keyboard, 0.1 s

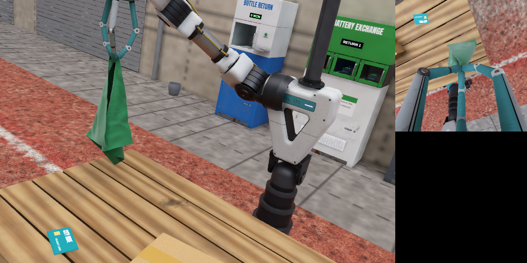R -193 192 956, 0 100 0, 5 0 100, 2, tips 0 -6 200, 6 5 200, -7 5 200. Base. Camera 589, 6 36 93, 99 -17 0

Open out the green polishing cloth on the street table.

> z13
